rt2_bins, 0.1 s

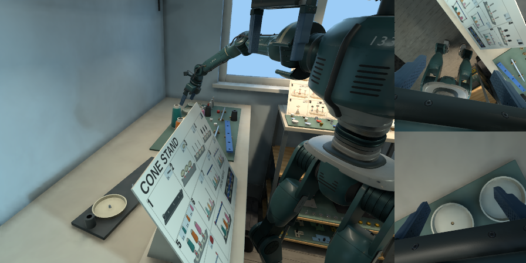R 172 -850 890, 24 -36 -90, -80 -59 2, 108. L 352 -9 1257, 0 0 -100, 0 -100 0, 110. Base. Camera 689 350 1295, -40 -81 -42, -90 43 3

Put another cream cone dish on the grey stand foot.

0 113 121 128 125 126 116 4 128 128 128 128 128 128 0 128 128 128
